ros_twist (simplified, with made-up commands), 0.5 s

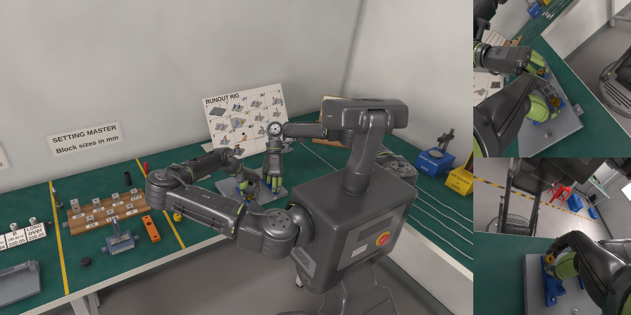R 410 -62 49, -1 -1 -100, -84 55 0, 17, tips 14 32 124, 24 64 125, 6 63 125, -10 41 58, -21 41 53. L 410 59 49, -1 0 -100, 8 100 0, 16, tips 15 -31 124, 24 -63 126, 6 -60 124, -10 -40 58, -21 -40 53. Base. Camera -386 585 882, 71 -42 -57, -49 -87 2

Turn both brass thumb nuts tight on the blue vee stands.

right_twist: {linear: {x: -0.001, y: -0.001, z: 0.000}, angular: {x: 0.00, y: -0.01, z: -1.62}}
right_gripper: {position: 0.001}
right_thumb: {thumb_x: 0.000, thumb_y: 0.002, thumb_z: -0.001}
right_index: {index_x: 0.000, index_y: 0.000, index_z: 0.000}
right_middle: {middle_x: 0.000, middle_y: 0.002, middle_z: -0.001}
right_ring: {ring_x: -0.001, ring_y: 0.002, ring_z: -0.002}
right_little: {little_x: 0.000, little_y: 0.001, little_z: -0.002}
left_twist: {linear: {x: -0.001, y: -0.003, z: 0.002}, angular: {x: -0.01, y: -0.01, z: -1.75}}
left_gripper: {position: 0.001}
left_thumb: {thumb_x: 0.000, thumb_y: 0.000, thumb_z: 0.000}
left_index: {index_x: 0.000, index_y: 0.000, index_z: 0.000}
left_middle: {middle_x: 0.000, middle_y: 0.000, middle_z: 0.000}
left_ring: {ring_x: -0.001, ring_y: -0.004, ring_z: -0.003}
left_little: {little_x: 0.000, little_y: -0.002, little_z: -0.003}
cmd_vel: {linear: {x: 0.000, y: 0.000}, angular: {z: 0.000}}
